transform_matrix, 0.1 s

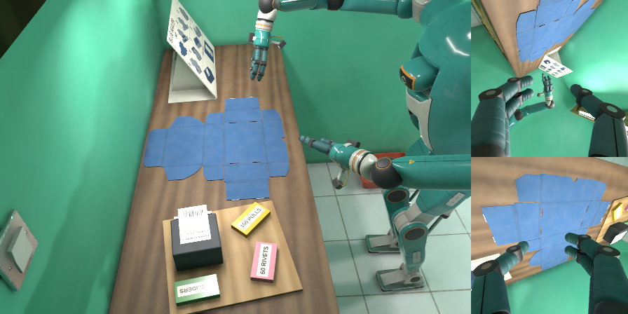R 638 -152 167, 25 44 -86, -14 90 42, 57, tips 0 -42 146, 12 32 147, -12 32 147. L 501 251 193, 51 -81 -28, 76 28 59, 59, tips 0 42 146, 12 -33 147, -12 -33 147. Base. Camera 694 1060 907, 2 -73 -68, -100 3 -6
right matrix: -0.959 -0.136 0.250 0.638 -0.013 0.899 0.439 -0.152 -0.284 0.417 -0.863 0.167; gripper: 0.057; thumb: 0.000 -0.042 0.146; index: 0.012 0.032 0.147; middle: -0.012 0.032 0.147
left matrix: 0.394 0.761 0.514 0.501 0.518 0.278 -0.809 0.251 -0.759 0.586 -0.285 0.193; gripper: 0.059; thumb: 0.000 0.042 0.146; index: 0.012 -0.033 0.147; middle: -0.012 -0.033 0.147
base: 0.000 0.000 0.000

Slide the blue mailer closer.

right matrix: -0.930 -0.147 0.337 0.676 0.003 0.914 0.406 -0.167 -0.368 0.379 -0.849 0.140; gripper: 0.045; thumb: 0.000 -0.034 0.146; index: 0.012 0.028 0.146; middle: -0.012 0.028 0.146
left matrix: 0.218 0.701 0.679 0.538 0.472 0.533 -0.702 0.242 -0.854 0.474 -0.214 0.176; gripper: 0.048; thumb: 0.000 0.036 0.146; index: 0.012 -0.031 0.147; middle: -0.012 -0.031 0.147
